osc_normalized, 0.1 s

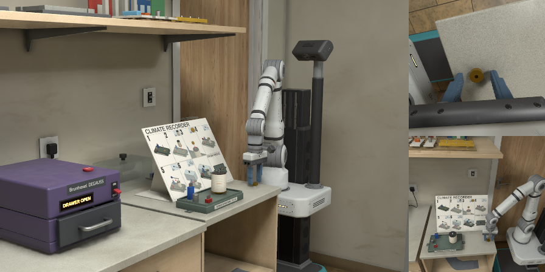R 389 96 23, -1 0 -100, 100 -9 -1, 48. Camera 2297 1236 555, -80 -58 -15, -59 81 0

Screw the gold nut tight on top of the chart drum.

[0.000, -0.003, -0.008, 0.000, 0.000, 0.000, 0.14]
